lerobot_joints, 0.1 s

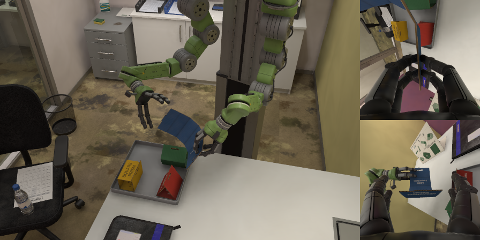R joints 24 -27 62 66 113 -115 110, 502 -122 344, 38 88 -28, 35 -41 -84, 126, tips 19 -74 147, 18 74 147, -18 74 146, -18 -74 146. L joints 4 -13 44 89 69 -121 -23, 533 113 282, 36 -44 -82, -25 81 -54, 0, tips 18 5 145, 18 -8 147, -18 -5 145, -18 8 146. Torso joints 835. Base. Camera 1363 602 1250, -63 -44 -64, -55 83 -2
{"right_j1.pos": 24.1, "right_j2.pos": -27.0, "right_j3.pos": 62.2, "right_j4.pos": 66.3, "right_j5.pos": 112.6, "right_j6.pos": -115.4, "right_j7.pos": 110.3, "right_grip.pos": 100, "right_thumb_x.pos": 18.5, "right_thumb_y.pos": -74.0, "right_thumb_z.pos": 146.9, "right_index_x.pos": 18.4, "right_index_y.pos": 73.9, "right_index_z.pos": 146.5, "right_middle_x.pos": -18.4, "right_middle_y.pos": 74.2, "right_middle_z.pos": 146.5, "right_ring_x.pos": -18.4, "right_ring_y.pos": -73.8, "right_ring_z.pos": 146.3, "left_j1.pos": 4.0, "left_j2.pos": -13.1, "left_j3.pos": 44.3, "left_j4.pos": 89.1, "left_j5.pos": 69.0, "left_j6.pos": -120.6, "left_j7.pos": -22.5, "left_grip.pos": 0, "left_thumb_x.pos": 18.4, "left_thumb_y.pos": 4.8, "left_thumb_z.pos": 145.1, "left_index_x.pos": 18.4, "left_index_y.pos": -7.6, "left_index_z.pos": 146.6, "left_middle_x.pos": -18.4, "left_middle_y.pos": -4.7, "left_middle_z.pos": 145.1, "left_ring_x.pos": -18.4, "left_ring_y.pos": 7.9, "left_ring_z.pos": 145.7, "t1.pos": 835.0, "forward.pos": 0.0, "left.pos": 0.0, "turn_left.pos": 0.0}

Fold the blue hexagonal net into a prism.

{"right_j1.pos": 22.8, "right_j2.pos": -27.1, "right_j3.pos": 60.2, "right_j4.pos": 68.0, "right_j5.pos": 109.5, "right_j6.pos": -105.4, "right_j7.pos": 105.2, "right_grip.pos": 100, "right_thumb_x.pos": 18.5, "right_thumb_y.pos": -73.9, "right_thumb_z.pos": 147.0, "right_index_x.pos": 18.4, "right_index_y.pos": 73.6, "right_index_z.pos": 146.6, "right_middle_x.pos": -18.4, "right_middle_y.pos": 73.6, "right_middle_z.pos": 146.5, "right_ring_x.pos": -18.4, "right_ring_y.pos": -73.7, "right_ring_z.pos": 146.3, "left_j1.pos": 4.1, "left_j2.pos": -15.1, "left_j3.pos": 47.9, "left_j4.pos": 86.5, "left_j5.pos": 68.4, "left_j6.pos": -119.4, "left_j7.pos": -4.2, "left_grip.pos": 0, "left_thumb_x.pos": 18.3, "left_thumb_y.pos": -15.0, "left_thumb_z.pos": 133.3, "left_index_x.pos": 18.4, "left_index_y.pos": 27.4, "left_index_z.pos": 122.6, "left_middle_x.pos": -18.4, "left_middle_y.pos": 24.8, "left_middle_z.pos": 125.4, "left_ring_x.pos": -18.4, "left_ring_y.pos": -24.7, "left_ring_z.pos": 124.8, "t1.pos": 835.0, "forward.pos": 0.1, "left.pos": 0.0, "turn_left.pos": 0.0}
